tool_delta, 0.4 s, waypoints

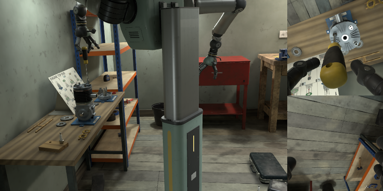R 419 394 1838, -23 96 13, -96 -21 -18, 117, tips 0 -68 145, 23 67 147, 0 67 147, -23 67 147. L -364 155 1616, 0 100 1, -52 1 -85, 45, tips 0 32 145, 23 -102 129, 0 -30 146, -23 -98 133. Base. Camera 596, -1 27 96, 100 5 0

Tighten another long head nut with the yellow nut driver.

R500500500500500500501t500499500i500499500m500500500r500499500 L500499500500500390499t500500500i500500500m500500500r500496496 B500500500
